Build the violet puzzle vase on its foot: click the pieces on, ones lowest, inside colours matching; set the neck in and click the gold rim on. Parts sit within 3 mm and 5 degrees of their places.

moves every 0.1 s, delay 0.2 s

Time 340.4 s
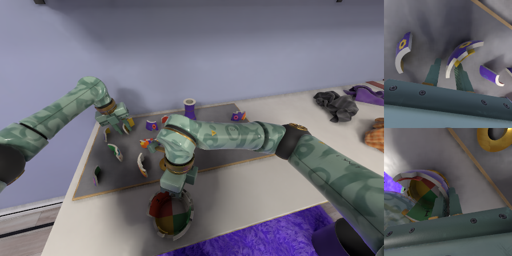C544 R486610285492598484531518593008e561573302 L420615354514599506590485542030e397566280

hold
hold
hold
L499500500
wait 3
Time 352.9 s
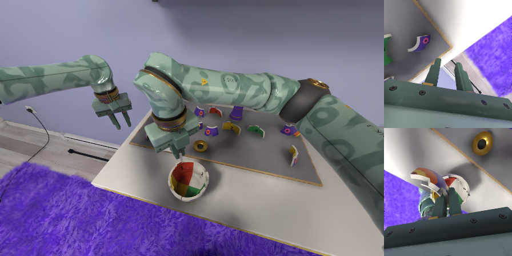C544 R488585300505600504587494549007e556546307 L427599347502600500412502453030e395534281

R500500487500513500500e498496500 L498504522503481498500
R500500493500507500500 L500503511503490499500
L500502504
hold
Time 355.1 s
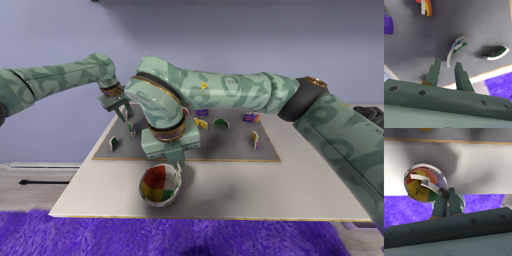C544 R488584293507600502597493524007e554545307 L426601360504600505436507424030e406538287

R500509498500505499500 L500524499
R499513498 L501523500
R500520498 L502520500
R500525498 L502516501
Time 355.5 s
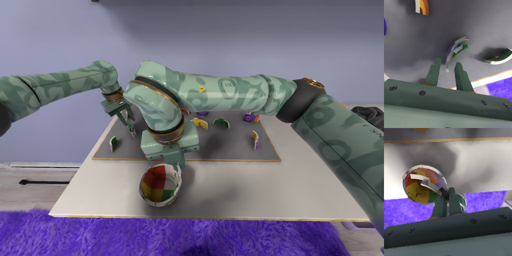C544 R488586293508600501598491517007e553546307 L426607360505600505436507424030e406541288

R499522498 L501511500
R498516498 L500507500
R499512498
R500509499
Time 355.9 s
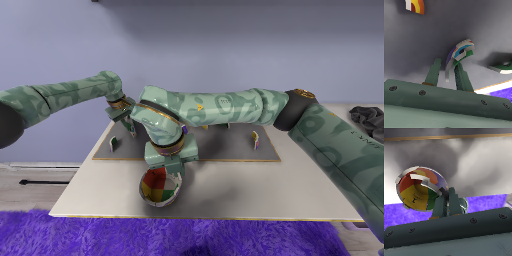C544 R488595292508600501598492517007e553552307 L426614360504600505436507424030e407545288

hold
hold
R500503499
hold
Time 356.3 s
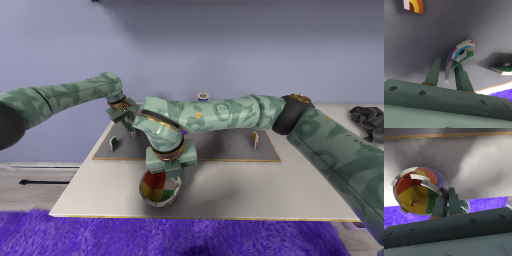C544 R487598292508600502598492517007e553555307 L426615360504600505436507424030e407546288

L500501500500500500470
R500506499
R501508499
R501509499
R500508499 L500501500
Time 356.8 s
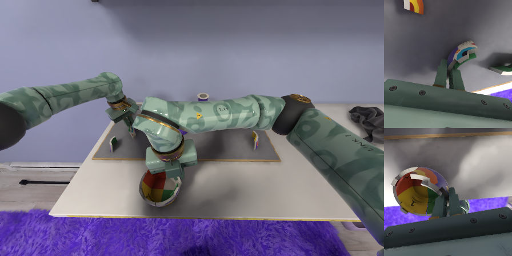C544 R487598292508600502598492517007e553555307 L426615360504600505436507424007e408546289

R500504499
R500502499 L500501500
R500501499
hold
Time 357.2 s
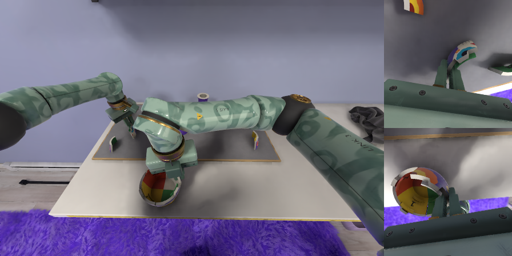C544 R487598292507600502598492517007e553555307 L426615360504600505436507424007e408546288

hold
R500501499500500499523
hold
hold
hold
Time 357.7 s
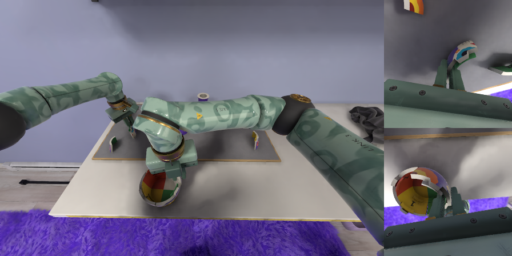C544 R487598292508600502598492517029e553555307 L426615360504600505436507424007e408546288

R500497499 L500497500
R500489499 L500489499
R499481500 L504479495500501500500
R498474500 L510471487500504500500
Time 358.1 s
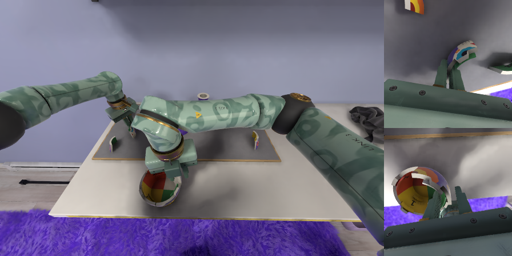C544 R487597292508600502598491517030e553554307 L426614360504600505436507424007e408545288

R500474506500499500500 L517467476500509500500e483469489
R504479520500496500500 L526466464499517500500
R510490536499492500500e515486500 L532468457499523500500
R515503549499486500500 L535472454499526500500
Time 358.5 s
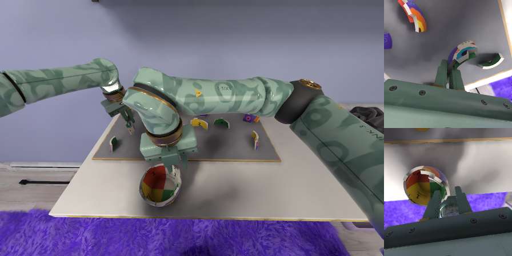C544 R487586295508600502598491518030e553547307 L432601353505600506428507431007e402536285

R517513556500482501500 L536476452498526500500
R518517558500481501500 L537479451498526500500
R519519558500481501500 L537481450499527500500
R518520558501480501500 L537484449499527500500
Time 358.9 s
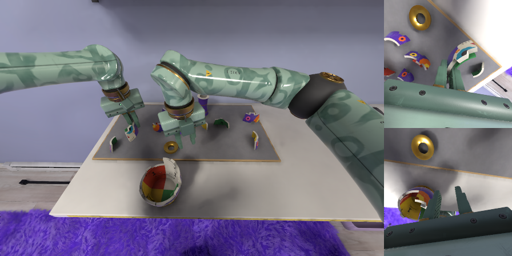C544 R493588317507600502592492539030e560543307 L447589333506600503407507463007e395527279

R518520557501480501500 L538487449499527500500
R518519558501480501500 L539490449499527500500
R517516556501482501500 L539495448498526500500
R515513550501484500500 L539499448498526500500
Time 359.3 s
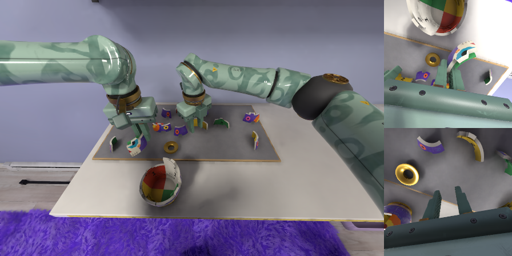C544 R502596342506600503576494565030e564544307 L463581312506600501400506503007e396521277

R512509540501487500500 L537503451499525499500
R508505528502490500500 L532508456499523499500
R505502516502494500500 L525510465499518500500
L518510476500513500500
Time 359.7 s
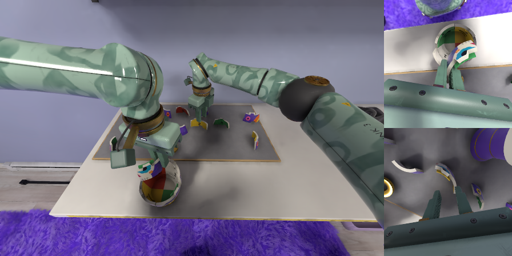C544 R508601362504600504560494580030e557545307 L480581290506600498408506539007e405517281

R500501501 L511507485500508499500
hold
hold
hold
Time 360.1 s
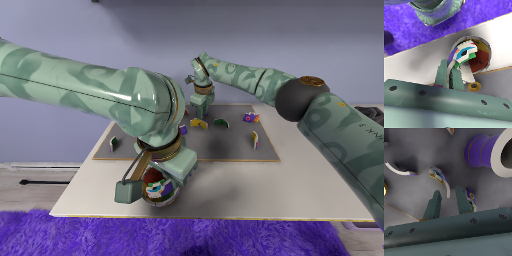C544 R508601365504600505557493582030e555545307 L486584282506600497416507554007e412518285

hold
R502510498500499500500 L502505501501496500500
R504518497e507512501 L502509502502493500500
R504523498 L502512502502495500500
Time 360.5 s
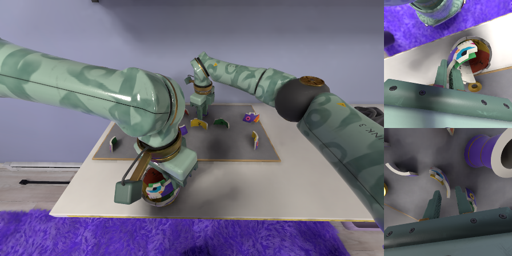C544 R508601365504600506557493582030e555545307 L486584282506600497416507553007e412519285

R502523500 L500514501
R501519500 L499520501
R500515499 L498525501
R500511500 L499521501
